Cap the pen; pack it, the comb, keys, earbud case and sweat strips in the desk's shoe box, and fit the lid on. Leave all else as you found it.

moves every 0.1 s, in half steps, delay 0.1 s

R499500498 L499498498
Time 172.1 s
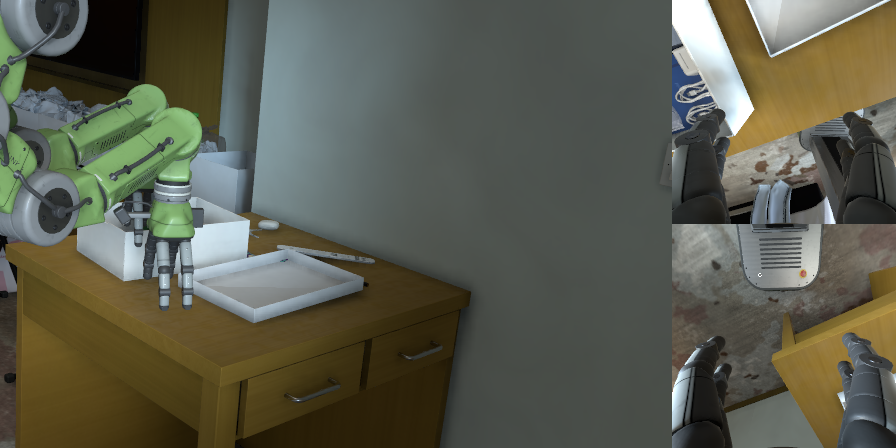C515 R444618571500600500461500592126t518426647i518574647m482574647r482426647e412570503 L415619653500600500539500408126t518574647i518426647m482426647r482574647e372573591

hold
hold
L499500498
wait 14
R502498496500498500500 L502496499
R519498486500488500500t500506500i500494500m500494500r500506500 L516484498500508500500
R541500474500476500500t500512500i500489500m500489500r500511500 L535476496500518500500
R564502459500462500500t500511500i500489500m500489500r500511500 L568488497500530500500
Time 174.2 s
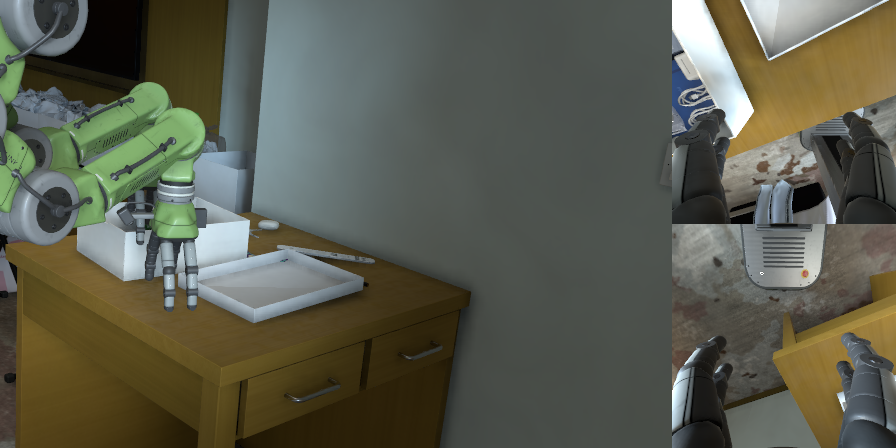C515 R447618569500600500456500590125t518430647i518570647m482570647r482430647e412570503 L417617653500600500535500406126t518574647i518426647m482426647r482574647e372572592

R580502450500452500500t500509499i500489499m500489499r500511499 L595508496500542500500
R589500445500448500500t500506500i500489500m500489500r500511500 L608522497502550499500
R592500446499446498500t500505500i500489500m500489500r500511500 L610528497502552499500
R591500444500446497500t500505500i500488500m500488500r500512500 L610530497500550497500
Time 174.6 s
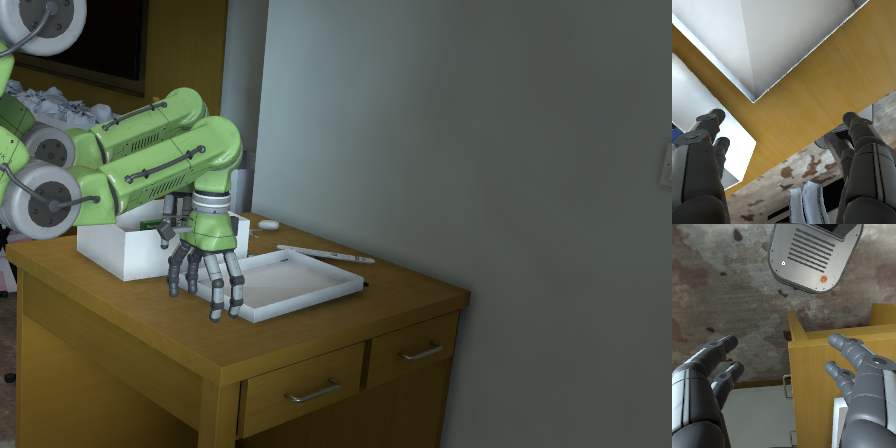C515 R464618559499600500428499570098t518442647i518556647m482556647r482444647e412568503 L436619652499600500505500400126t518574647i518426647m482426647r482574647e380572599

R591500444500446497500t500507500i500489498m500489498r500511498 L610530497499550498500
R589500443499446498500t500508500i500489494m500489494r500511494 L609530495500550497500
R589500443499446498500t500508500i500488488m500488488r500512488 L609530495500552497500
R591500444499446498500t500509499i500487486m500487486r500513486 L608530497500552497500
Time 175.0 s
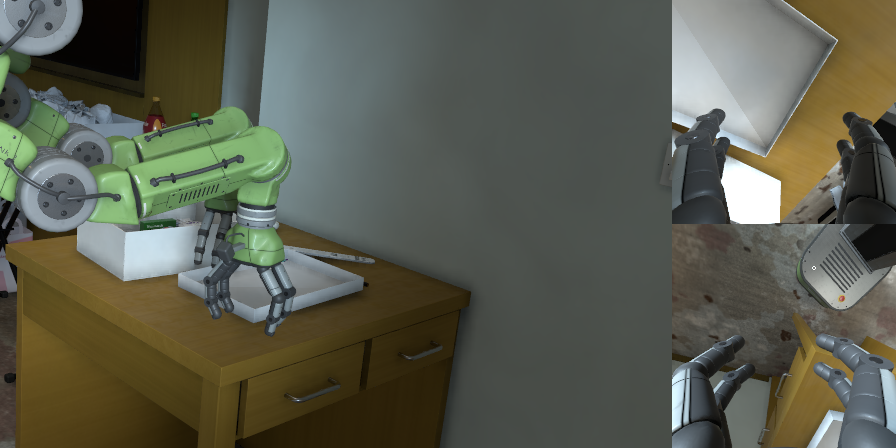C515 R483618547499600500407499537076t518450647i518541643m482541643r482459643e418565505 L459626651499600500469499405126t518574647i518426647m482426647r482574647e395573607

R591500444500446497500t500509494i500489489m500489489r500511489 L608530497500550497500
R591500444500446497500t500509491i500489494m500489494r500510494 L600536497500546497500
R591500444499446498500t500509488i500490498m500490498r500510498 L586542498500542497500
R589498445499446498500t500511489i500495500m500495500r500505500 L552554499502526496500
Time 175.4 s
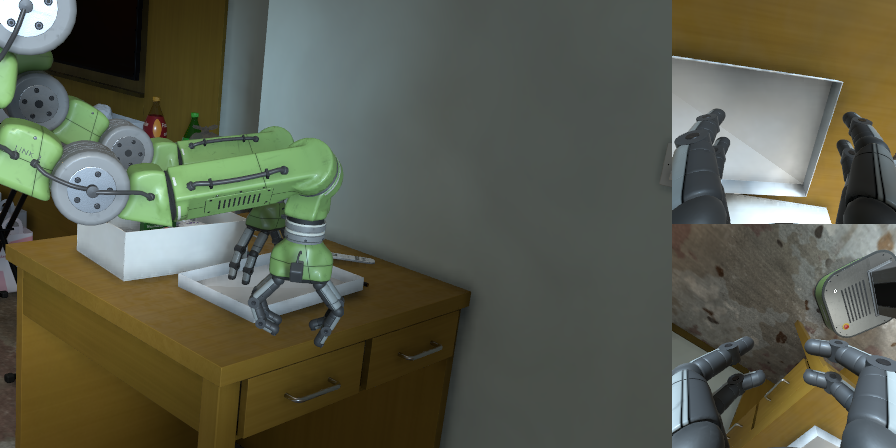C515 R502619535499600501400499498050t518462640i518527631m482527631r482473631e429562507 L481633650499600499438499421126t518574647i518426647m482426647r482574647e412570613

R583498447500450497500t500510492i500495500m500495500r500505500 L522562496502510496500
R566498458500460497500t500508496i500497500m500497500r500503500e534490499 L501550482e501522492
R546498468500470497500t500508499r500503500e540492500 L496526468
R524498482499482498500t500506500 L490510457
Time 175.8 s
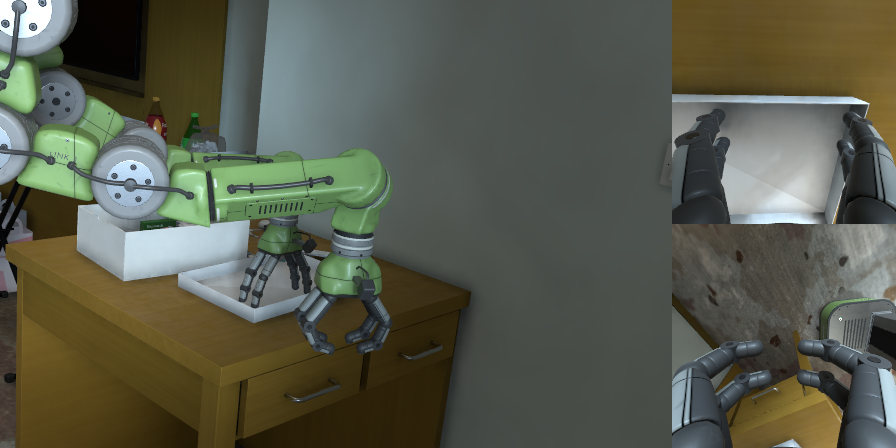C515 R518619525500600501406500466032t518473630i518521630m482521630r482479630e442558507 L486644647500600500432500427126t518574647i518426647m482426647r482574647e418570614

Rt500505500 L489500456
Rt500500499i500498499m500498499r500502499 L488500454500500500500
Rt500503498i500491497m500491497r500509497 L489500458
R498498501t500501500i500499500m500499500r500502500 L494500475
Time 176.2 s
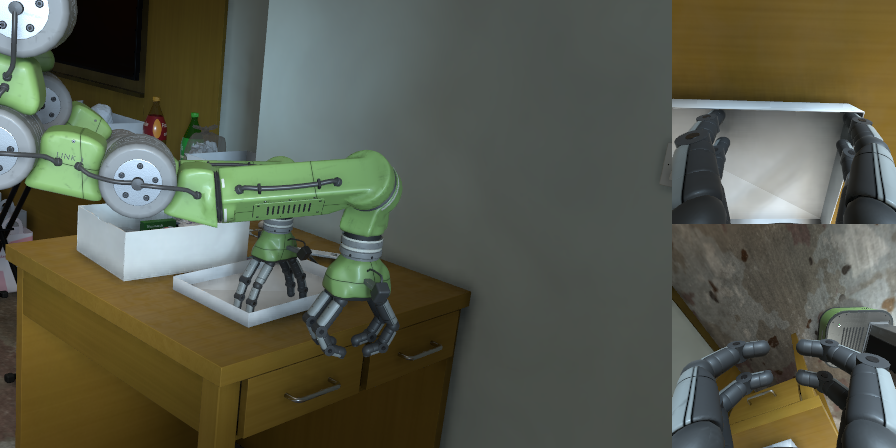C515 R520619524500600500408500461025t518478630i518520630m482520630r482481630e445558507 L484645638500600500432500427126t518574647i518426647m482426647r482574647e414574609

Rt500505499i500495498m500495498r500505498
Rt500500502i500505502m500505502r500495502 L499498498
Rt500500501
hold
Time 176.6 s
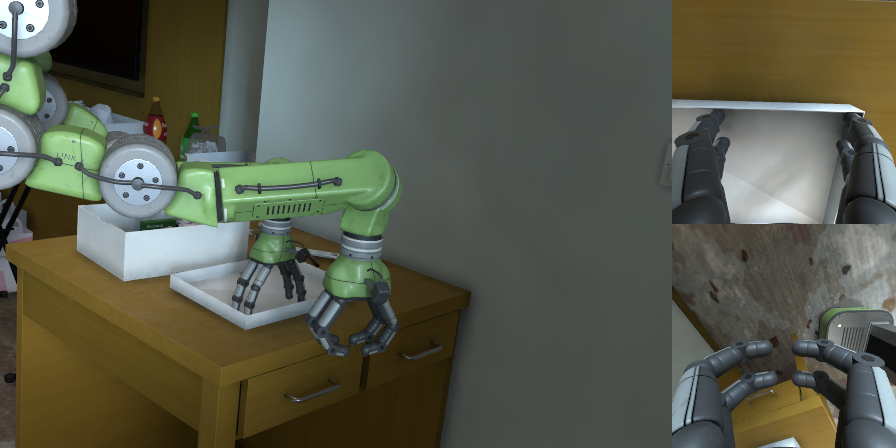C515 R520619524500600500408500461020t518481630i518517629m482517629r482483629e445558507 L484645636500600500432500427126t518574647i518426647m482426647r482574647e413574607

Rt500499500
R496498498 L497498500
L497498500
R497498500
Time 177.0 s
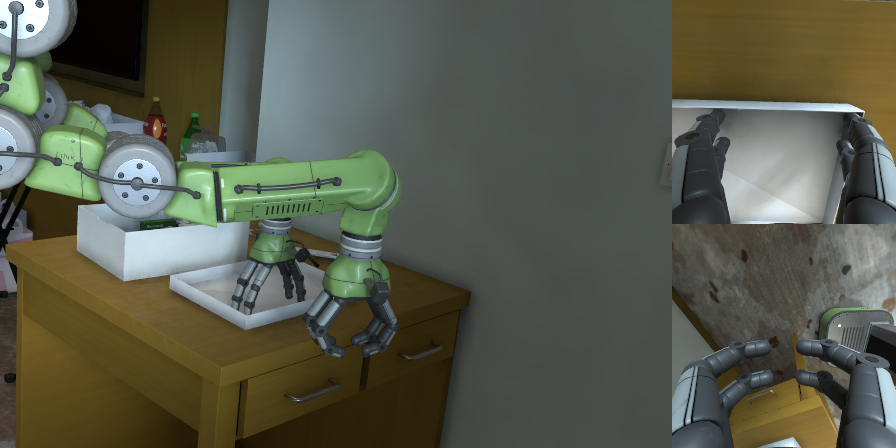C515 R520619524500600500408500461024t518480630i518520631m482520631r482480631e444558507 L484645636500600500432500427126t518574647i518426647m482426647r482574647e412574607

L497498500
hold
R497498500
hold
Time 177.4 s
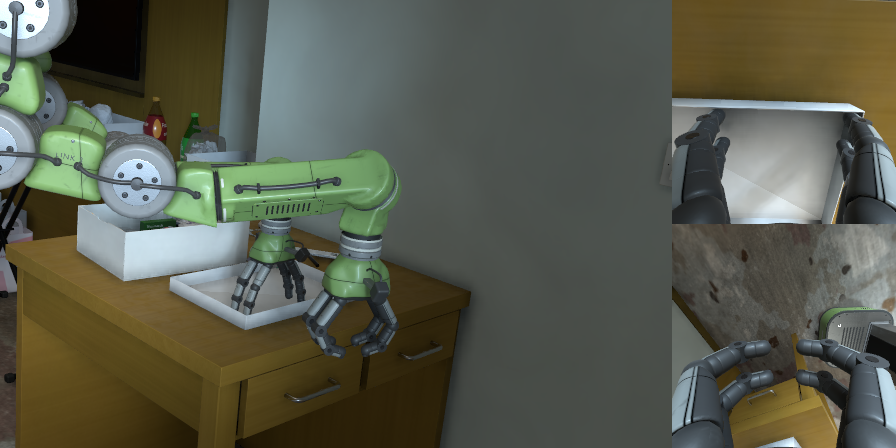C515 R520619524500600500408500461024t518480630i518520631m482520631r482480631e444558507 L484645636500600500432500427126t518574647i518426647m482426647r482574647e412574607

hold
hold
hold
hold
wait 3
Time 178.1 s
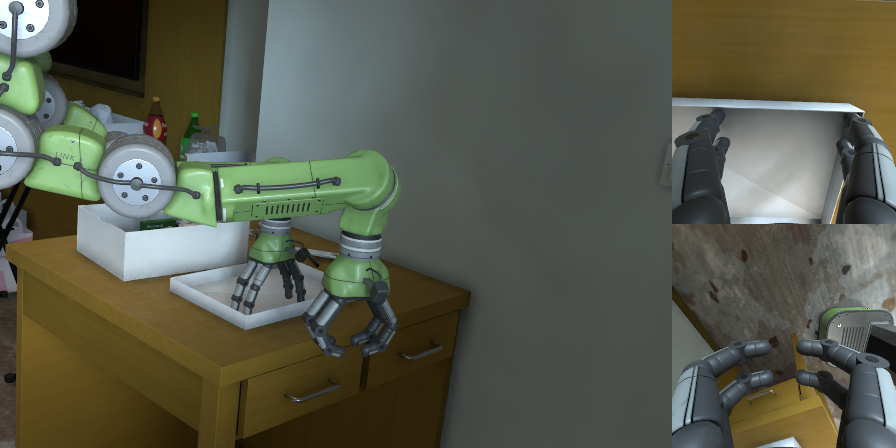C515 R520619524500600500408500461024t518480630i518520631m482520631r482480631e444558507 L484645636500600500432500427126t518574647i518426647m482426647r482574647e412574607

hold
hold
hold
hold
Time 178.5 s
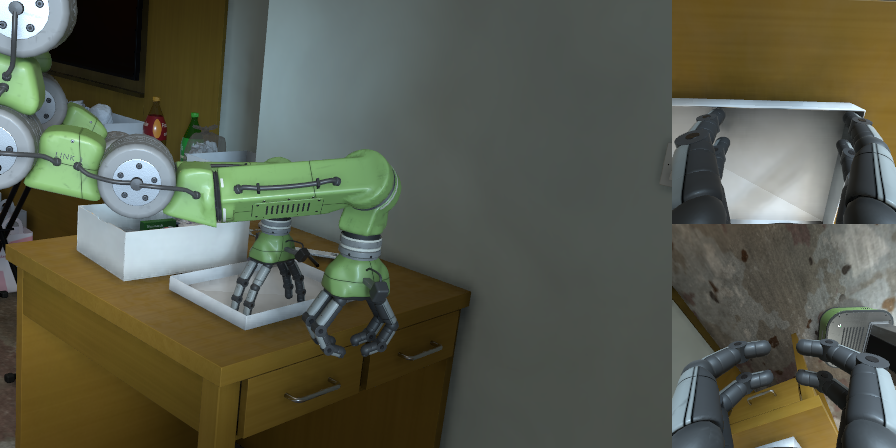C515 R520619524500600500408500461024t518480630i518520631m482520631r482480631e444558507 L484645636500600500432500427126t518574647i518426647m482426647r482574647e412574607

hold
hold
hold
hold
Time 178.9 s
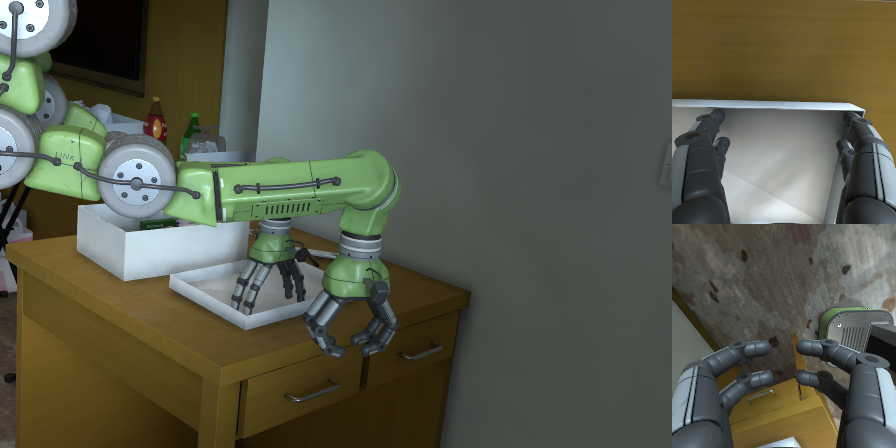C515 R520619524500600500408500461024t518480630i518520631m482520631r482480631e444558507 L484645636500600500432500427126t518574647i518426647m482426647r482574647e412574607

hold
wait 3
L498476504t500495500i500506500m500506500r500495500
L498452504500502500500t500489500i500511500m500511500r500489500
L505442486500508500500t500488500i500512500m500512500r500489500
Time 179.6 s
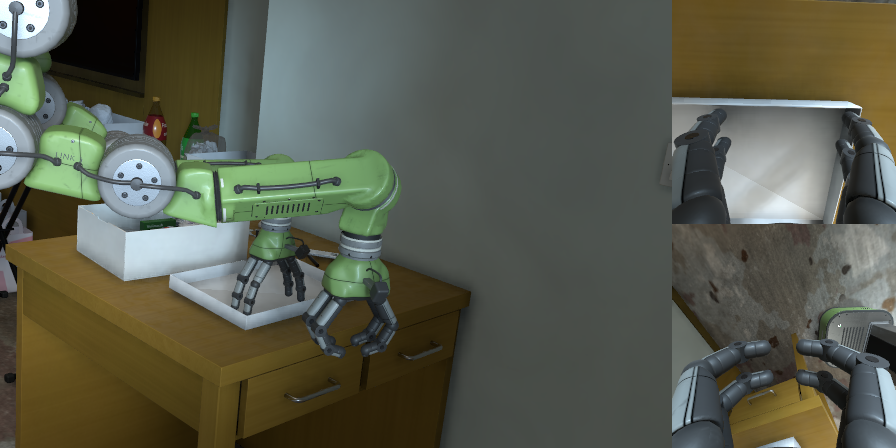C515 R520619524500600500408500461024t518480630i518520631m482520631r482480631e444558507 L484641637500600500432500427126t518571647i518429647m482429647r482571647e412574607

L512448459500516500500t500490500i500511500m500511500r500489500
L523460430500526500500t500493500i500511500m500511500r500489500
L528472411500532500500t500495500i500511500m500511500r500489500
L531478402498536501500t500495500i500511500m500511500r500489500
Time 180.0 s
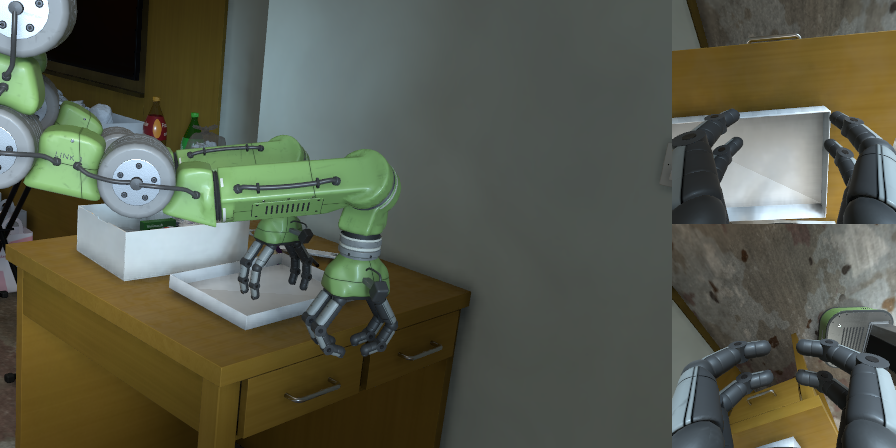C515 R520619524500600500408500461024t518480630i518520631m482520631r482480631e444558507 L487632627500600500422501437098t518558647i518444647m482444647r482556647e413572604

L530478400498536501500t500494500i500511499m500511499r500489500
L531478402500536500500t500493499i500511494m500511494r500489495
L531478402500536500500t500492500i500512490m500512490r500489491
L531478402498536501500t500491499i500513485m500513485r500488485
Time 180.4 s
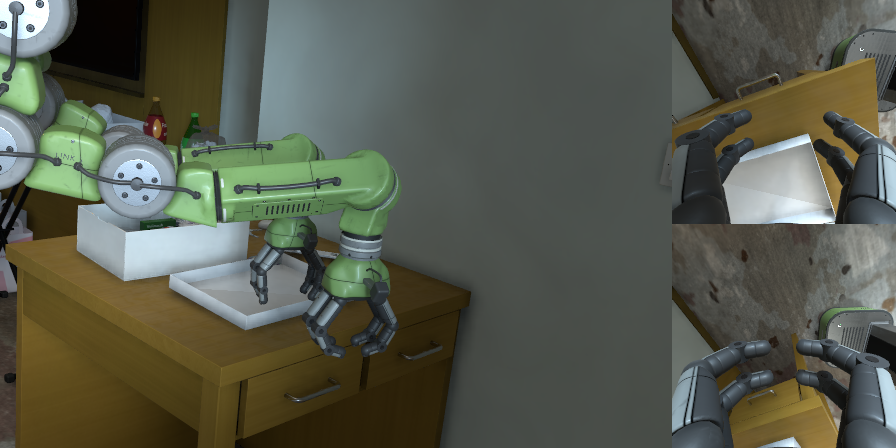C515 R520619524500600500408500461024t518480630i518520631m482520631r482480631e444558507 L494628606500600501409500459076t518550647i518458644m482458644r482542645e416570597

L529478403498536501500t500491495i500511489m500511489r500489488
L529478403499536498500t500491491i500510493m500510493r500490492
L529480403499536498500t500491489i500510498m500510498r500490497
L529480406499536498500t500489488i500506499m500506499r500494499
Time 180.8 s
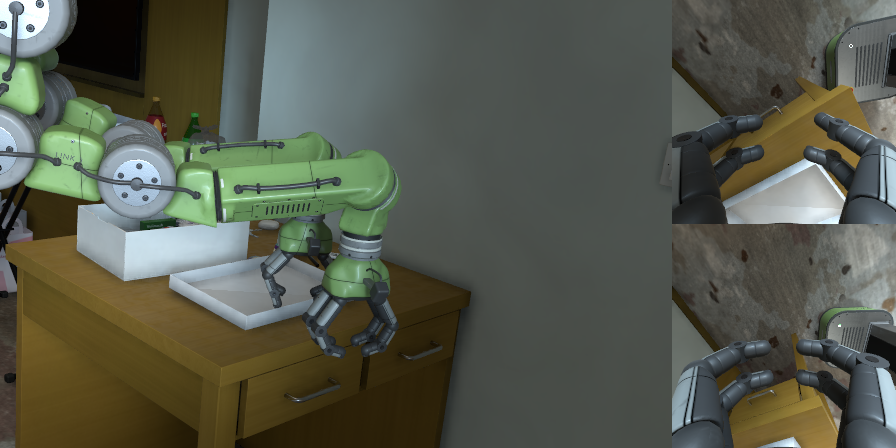C515 R520619524500600500408500461024t518480630i518520631m482520631r482480631e444558507 L500624585500600501401500485051t518539640i518472631m482472631r482529631e422566589

L527478410499534498500t500490492i500505500m500505500r500495500
L520482427498526501500t500492496i500505500m500505500r500495500
L514486449498520501500t500494499r500495500
L507494472t500495500
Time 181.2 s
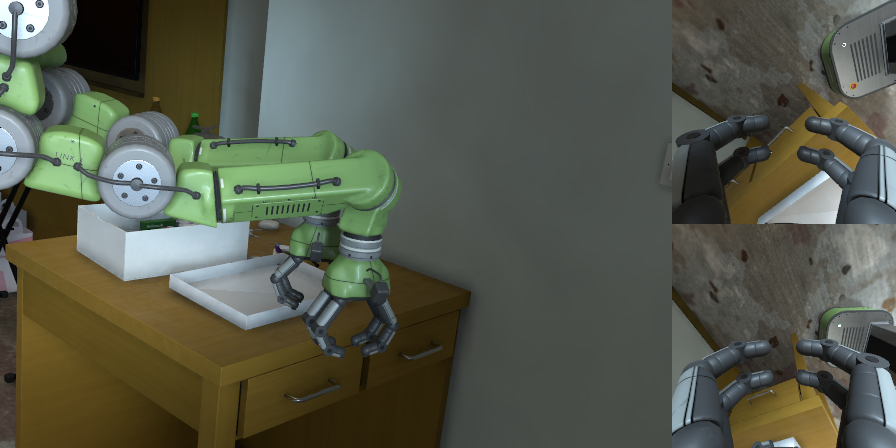C515 R520619524500600500408500461024t518480630i518520631m482520631r482480631e444558507 L505620567499600501400499507032t518527631i518479631m482479631r482522631e429560581

Lt500493500
L498498501499500498500t500495499i500505498m500505498r500495498
L497496502t500499500i500501500m500501500r500499500
Lt500499499i500502499m500502499r500497499
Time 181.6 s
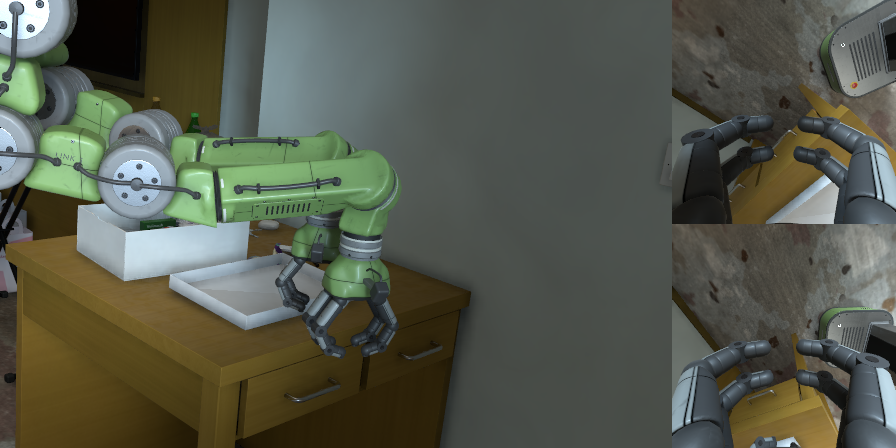C515 R520619524500600500408500461024t518480630i518520631m482520631r482480631e444558507 L506620565500600500400500510021t518520630i518483630m482483630r482518630e430559580

Lt500499501i500498501m500498501r500502501
B504506503
B511515509
B518527515
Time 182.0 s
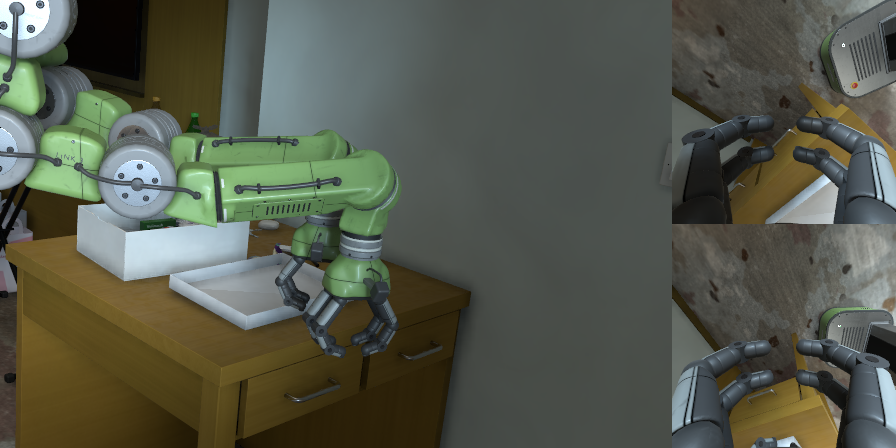C515 R520619525500600501408500461024t518480630i518520631m482520631r482480631e444558508 L506619567500600501400500509021t518519631i518482630m482482630r482518631e430559580

B525536521
B530545525
B534551529
B536554531
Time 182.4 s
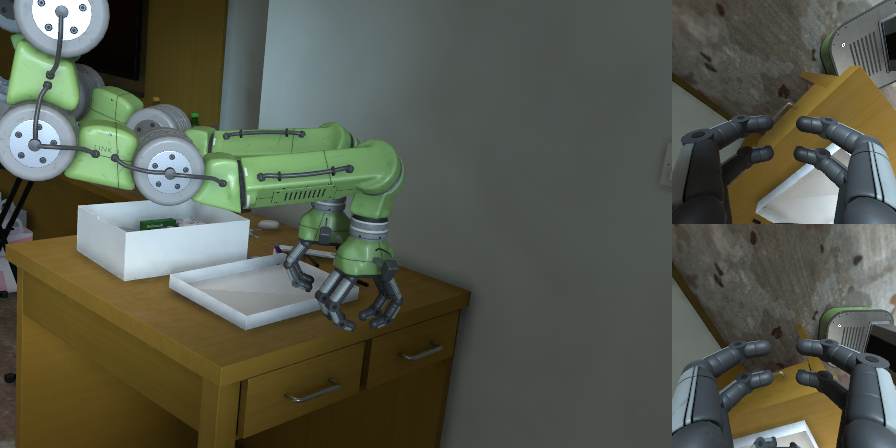C515 R524619555500600500411500455024t518480630i518520631m482520631r482480631e449558529 L508620595500600500400500503022t518519631i518482631m482482631r482519631e431559601

B537554531
B535552530
B532549528
B528542524
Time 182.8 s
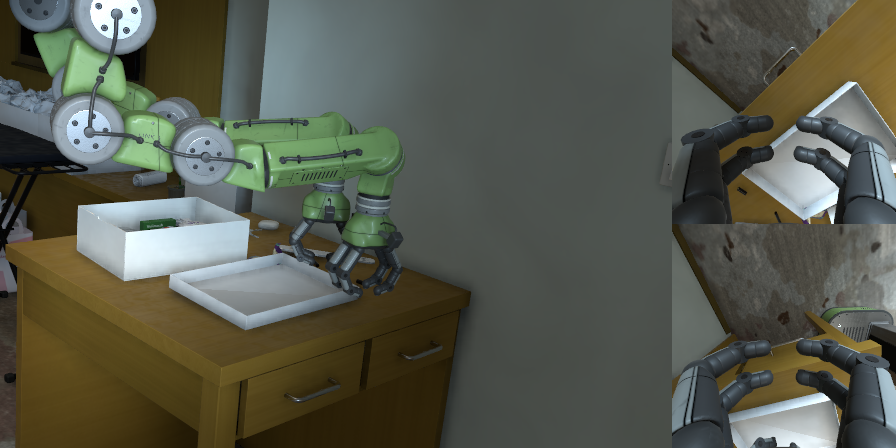C515 R527619595500600500415500447024t518480630i518520631m482520631r482480631e454558563 L507620634500600500400500494022t518519631i518482631m482482631r482519631e430559632

B523533519
B516523514
B508512507
B505505504
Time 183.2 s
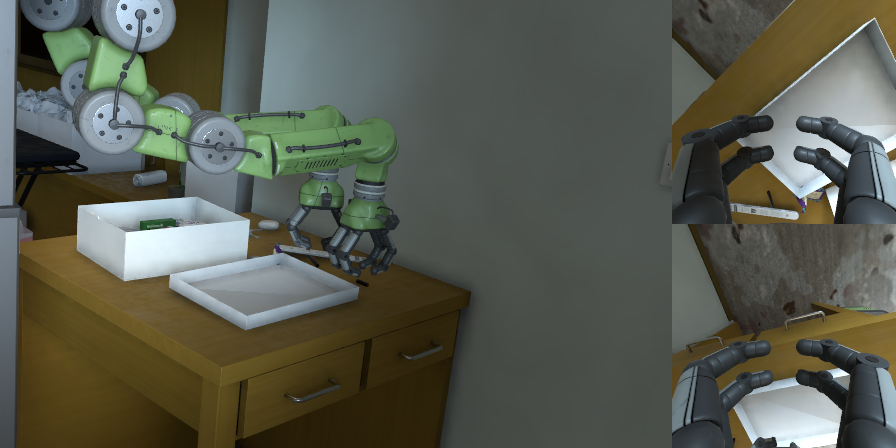C515 R526619619500600499418500443024t518480630i518520631m482520631r482480631e456558585 L504620657500600499401500489022t518519631i518482631m482482631r482519631e427559653

B510506506
B521513512
B532521518
B541527524
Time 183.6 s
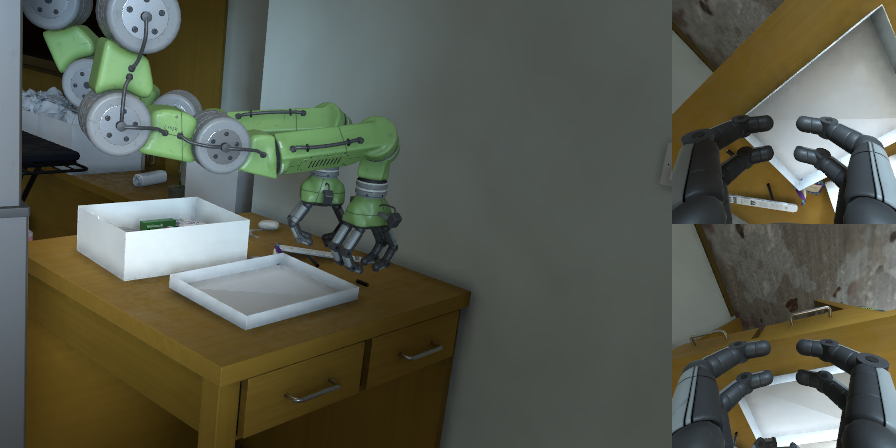C515 R528618626500600501419501441024t518480630i518520631m482520631r482480631e458558592 L505619663500600501401500486022t518519631i518482631m482482631r482519631e428559659

B547532528
B550534529
B550534529
B547532528
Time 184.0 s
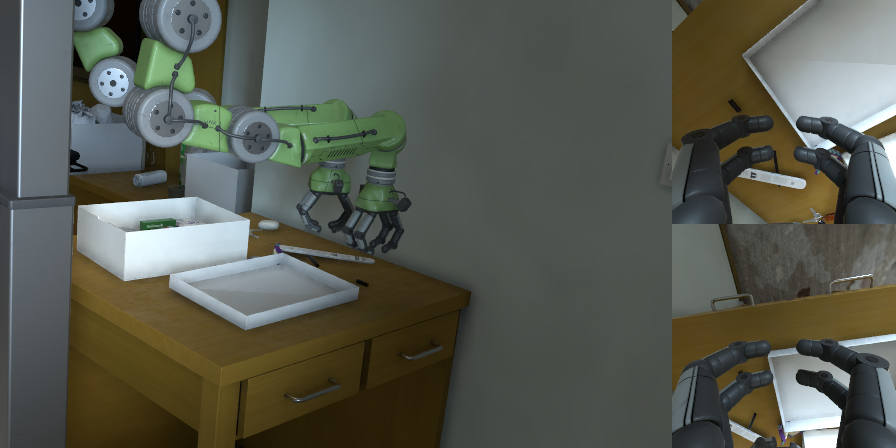C515 R535619664500600500424500434024t518480630i518520631m482520631r482480631e467558620 L509620699500600499402500478022t518519631i518482631m482482631r482519631e431559684

B543529526
B536524522
B528518517
B518512511
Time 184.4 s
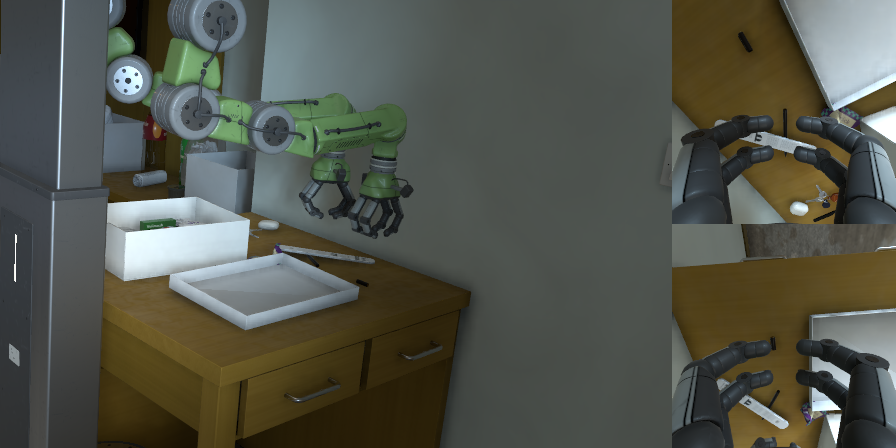C515 R537619693500600500429500429024t518480630i518520631m482520631r482480631e472558646 L509620726500600500404500471022t518519631i518482631m482482631r482519631e432559708

B509506505
hold
hold
hold
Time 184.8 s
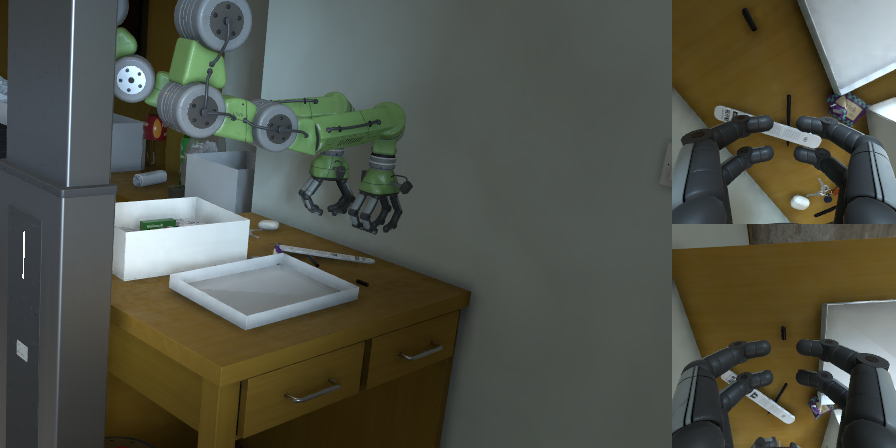C515 R537619699500600500430500428024t518480630i518520631m482520631r482480631e473558654 L508619732500600500405500470022t518519631i518482631m482482631r482519631e432559715

hold
hold
hold
hold
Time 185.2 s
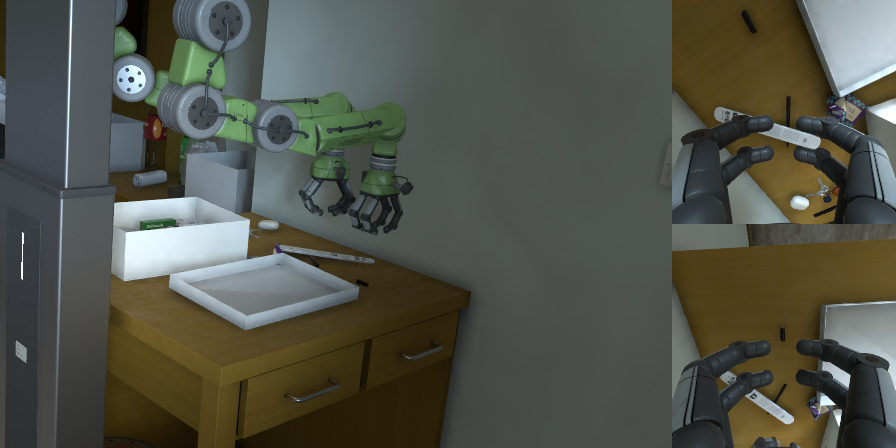C515 R537619699500600500430500428024t518480630i518520631m482520631r482480631e474558654 L508620731500600500405500470022t518519631i518482631m482482631r482519631e433559715

hold
hold
hold
R498504501 L498504501
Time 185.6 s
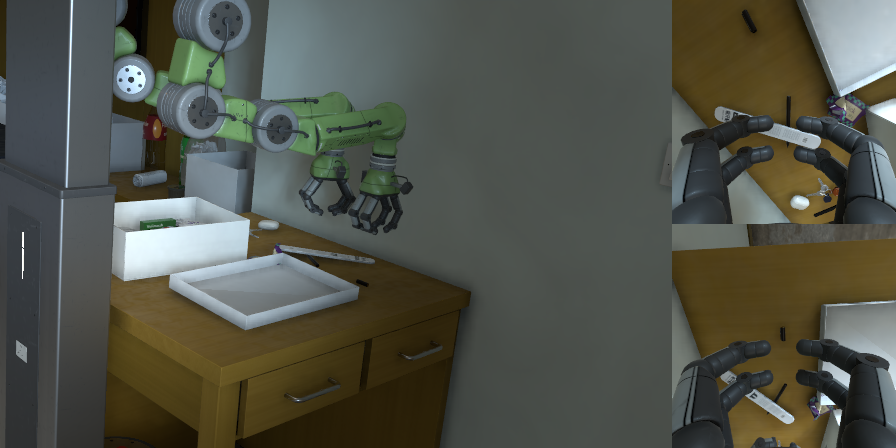C515 R537619698500600500430500428024t518480630i518520631m482520631r482480631e474558654 L508619731500600500405500470022t518519631i518482631m482482631r482519631e433559715

R498516501e502516503 L497516502e502516503
R498532501e501534502 L497532502e501532502
R497546500e501546502 L497546500e501544502
R497552500e501548502 L499552498e503546500
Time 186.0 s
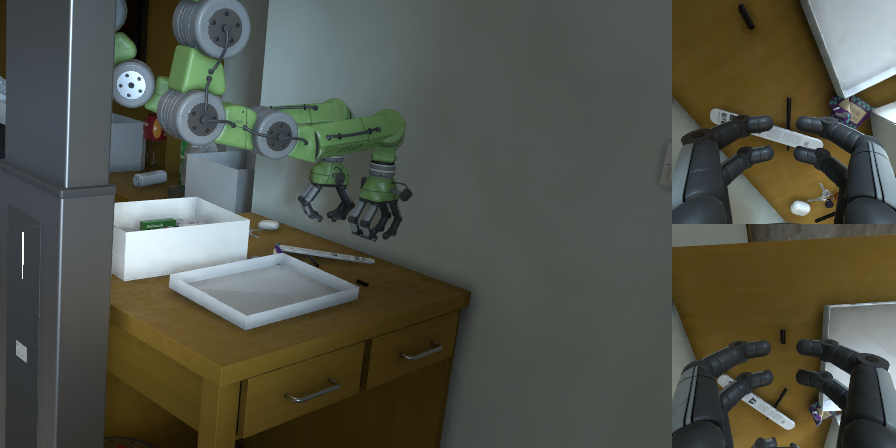C515 R537624699500600500430500428024t518480630i518520631m482520631r482480631e474561654 L508625732500600500405500470022t518519631i518482631m482482631r482519631e433562715

R496548498e501548502 L496548498e501546502
R497544500e501546502 L497542500e501544502
R497534500e502542503 L497534500e501542502
R497520500e502530503 L497522500e503532500
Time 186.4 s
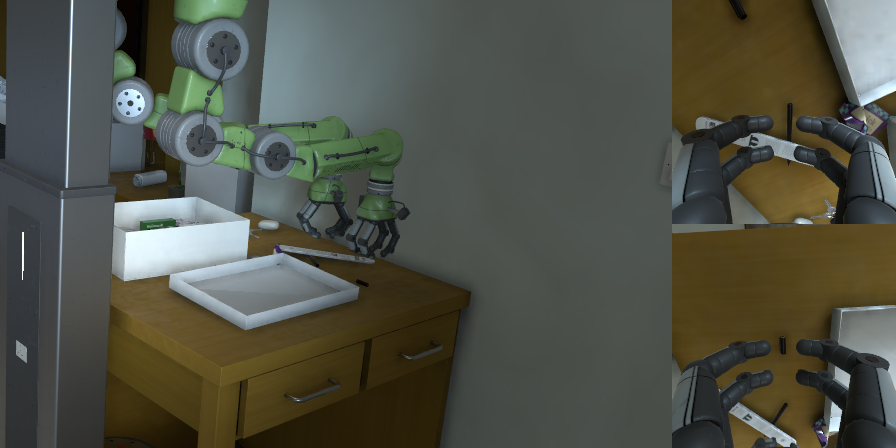C515 R537634699500600500430500428024t518480630i518520631m482520631r482480631e474571654 L508635731500600500405500470022t518519631i518482631m482482631r482519631e433572715

hold
R497498500
hold
hold
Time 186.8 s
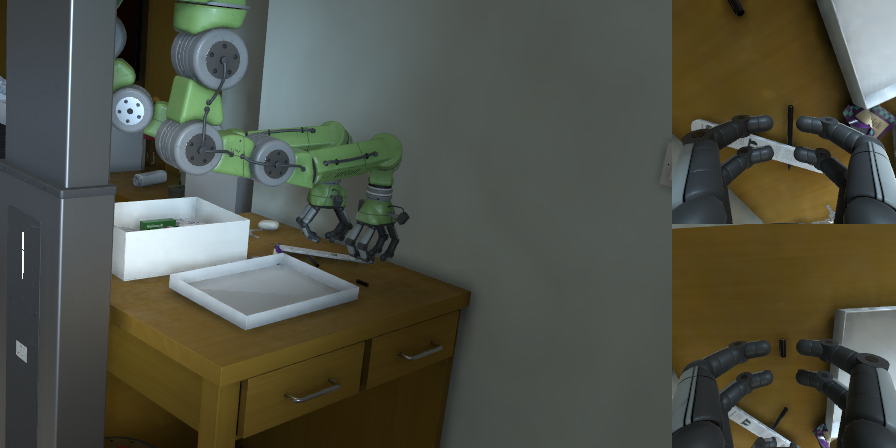C515 R537636699500600500430500428024t518480630i518520631m482520631r482480631e474575654 L508637731500600500405500470022t518519631i518482631m482482631r482519631e433576715

hold
R493524508 L490522503
R487550512 L484548505500498500500
R485566514 L480564507500496500500
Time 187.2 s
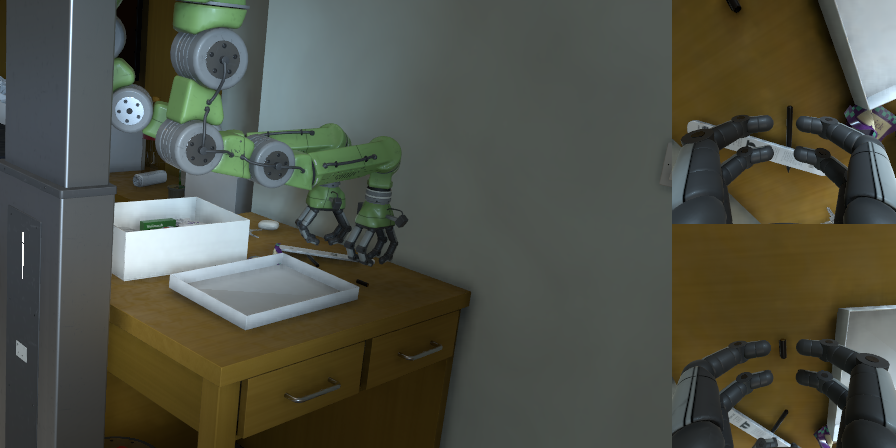C515 R536639699500600500430500428024t518480630i518520631m482520631r482480631e474576654 L507640732500600500405500470022t518519631i518482631m482482631r482519631e432577715

R488566511 L485562506
R492554506 L490550503
R496534501 L494534499
R498516497 L497516500
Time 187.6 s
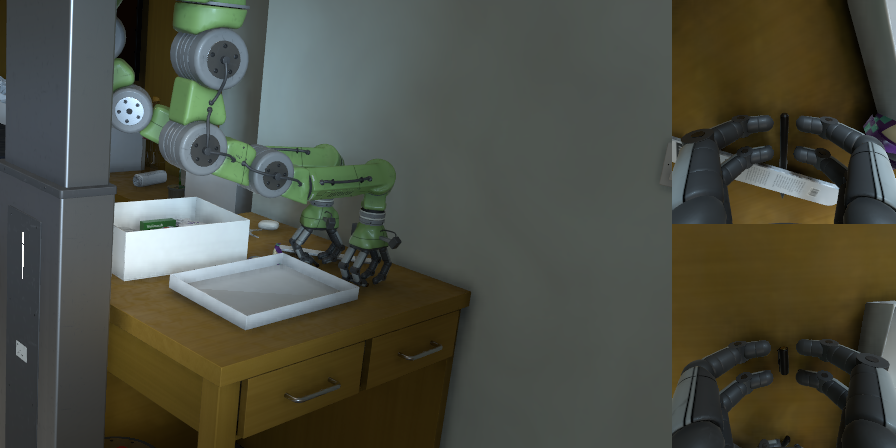C515 R535652702500600500430500428024t518480630i518520631m482520631r482480631e473581655 L505652733500600500405500468022t518519631i518482631m482482631r482519631e430581715

hold
R497500500
hold
R497500500500498500500
Lt500500499
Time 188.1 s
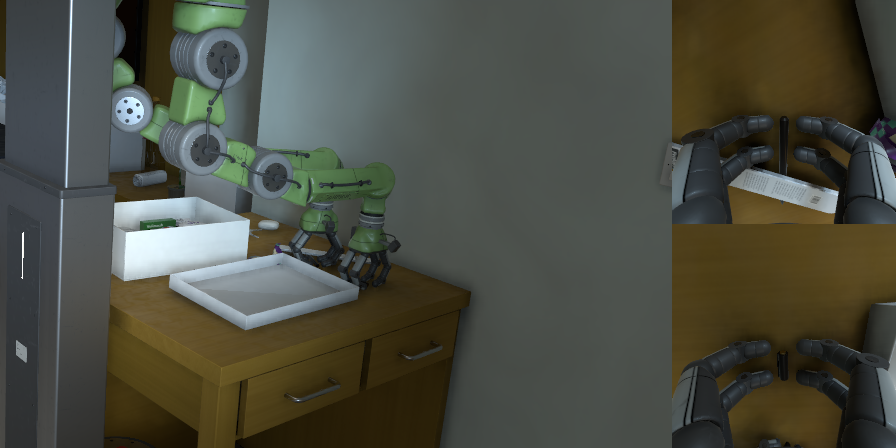C515 R535653701500600500430500428024t518480630i518520631m482520631r482480631e473582655 L505653733500600500405500468022t518519631i518482631m482482631r482519631e430582715

hold
L497500502
hold
Lt500500501
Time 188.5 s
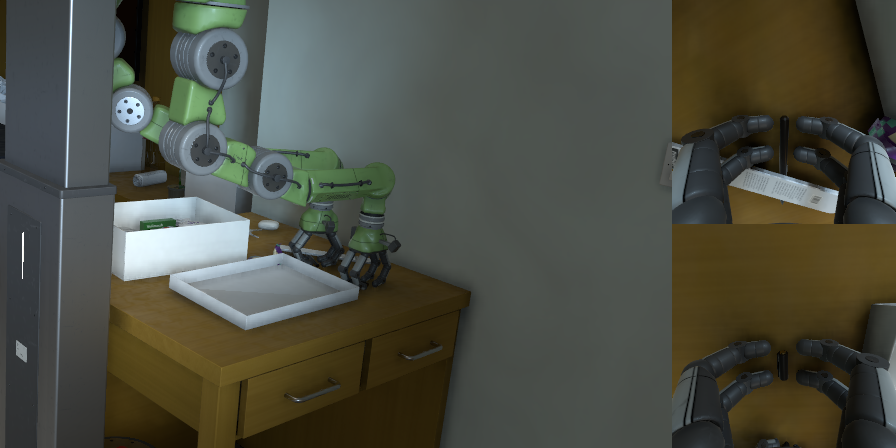C515 R535653701500600500431500428024t518480630i518520630m482520631r482480631e473582655 L505653733500600500405500468021t518519630i518482631m482482631r482519631e430582715

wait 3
Rt500506500i500495500m500495500r500505500 L497502500t500495500i500505500m500505500r500495500
R497502500
Ri500495500m500495500r500505500 Li500505500m500505500r500495500
R498502501t500503500i500495500m500495500r500505500 Lt500497500i500505500m500505500r500495500
Ri500495500m500495500r500505500 Lt500497500i500505500m500505500r500495500
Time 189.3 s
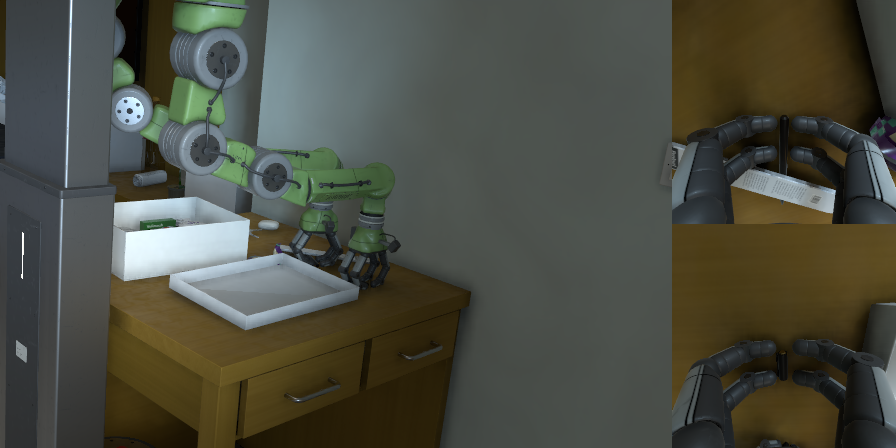C515 R535653701500600500431500428015t518485630i518516630m482516630r482484630e473582655 L505653733500600500405500468013t518514630i518486630m482486630r482514630e430582715

Rt500502500m500495500r500505500 Lt500497500i500505500m500505500r500495500
Rt500503500i500496500m500500501r500500501 Lt500497500i500505500m500505500r500498500
Rt500503500i500496500m500501500r500499500 Lt500501500i500501500m500501500
Rt500504500i500495500 L497504500t500499499i500503498m500504498r500496498
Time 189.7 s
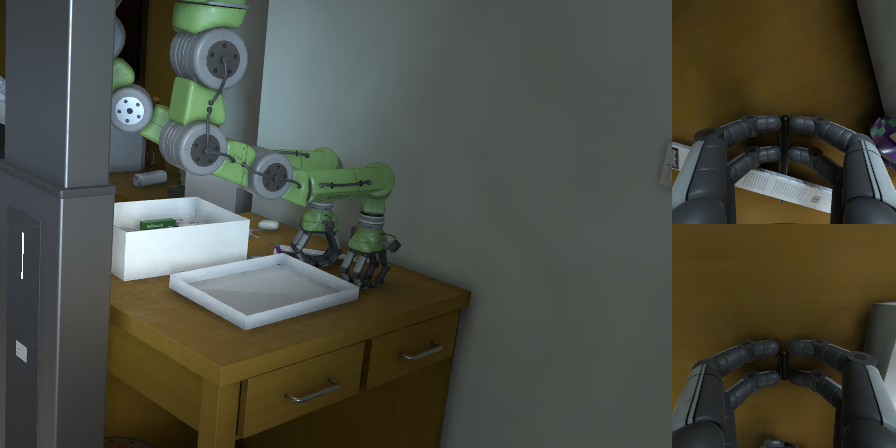C515 R535653701500600500431500428007t518488630i518511630m482513631r482487631e473582655 L505653733500600500405500468006t518512631i518490631m482490631r482511631e430582715

Rt500504500 Lt500497497i500506496m500506496r500492496
Ri500496500 Lt500495497i500507495m500508495r500491495
Rt500503500 Li500507496m500507496
Rt500503500
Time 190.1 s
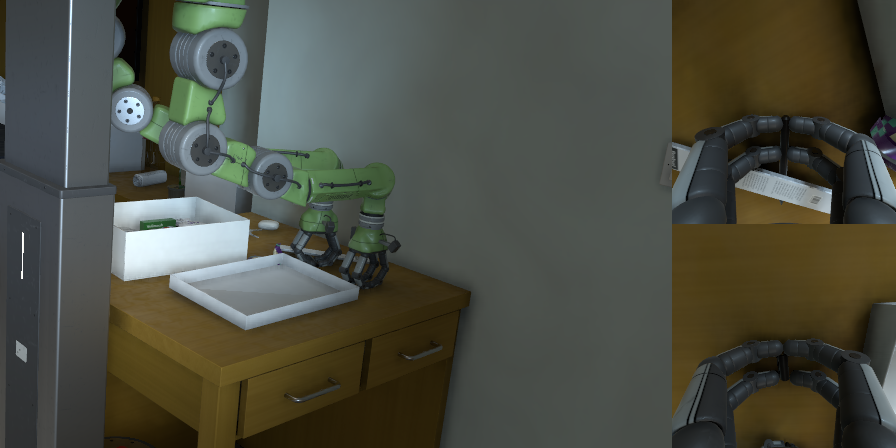C515 R535653701500600500431500428000t518492630i518507630m482513630r482487630e473582655 L505653733500600500405500468004t518511630i518491630m482490630r482510630e430582715

R499498498t500499500i500499500m500499500r500501500 L500500497
R499484498t500501499i500496498m500496498r500504498 L507492482
R502468499t500503497i500493496m500493496r500507496 L516482465
R506458498i500492495m500492496r500508496 L526478448
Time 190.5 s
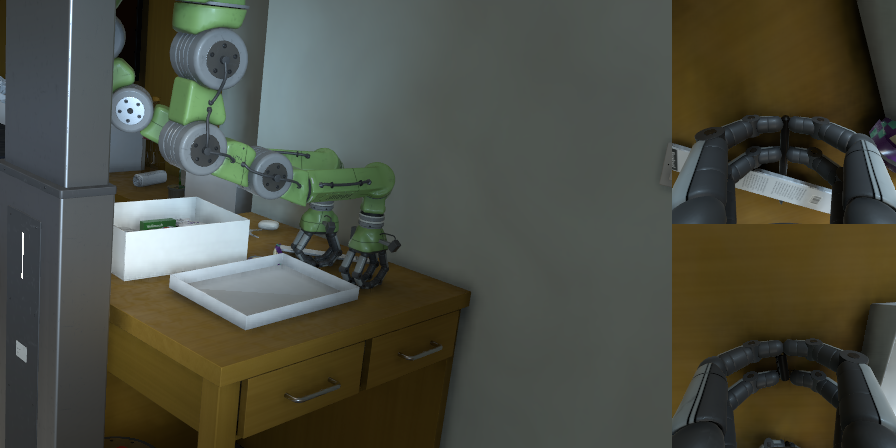C515 R535652701500600500431500428000t518492630i518506630m482513630r482487630e473582655 L506653732500600500405500468004t518511630i518491629m482491630r482510630e431582715

R509458496 L530482437
R511460494 L527482440
R510462497 L521474452
R506464498 L506456475499504498500
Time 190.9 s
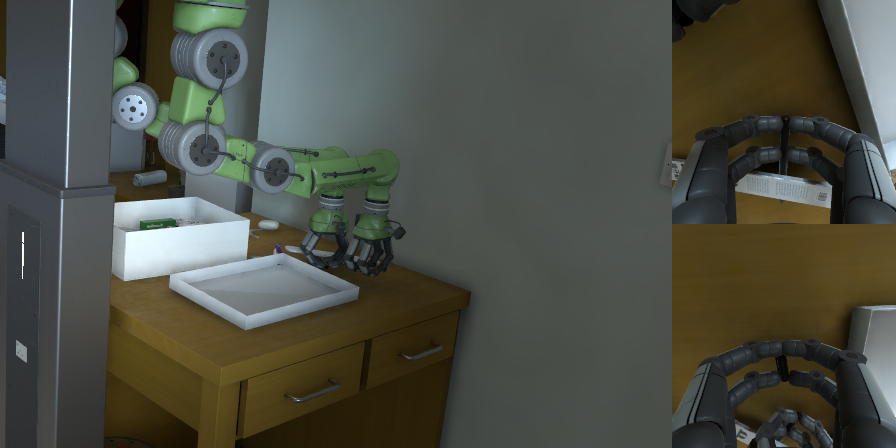C515 R537644700500600500431500428000t518493629i518505629m482512629r482488629e474579655 L512649720500600500405500468004t518511630i518491629m482491630r482510630e435578710

R495462504499500498500 L490440497499512498500
R466464515500500497500 L461444524500536500500
R439468529503500498500 L436460541500562500500
R419468539505500496500 L421470552500578500500e440538517
